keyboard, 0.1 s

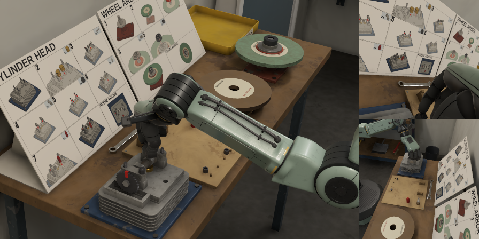R -34 805 1106, -3 100 7, -29 -8 95, 6, tips 24 40 128, 24 78 132, 8 53 90, -13 48 80. Camera 918, 3 55 84, 100 -5 0

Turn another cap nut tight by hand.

> d6 w1 q2 x2 thumb -1 0 0
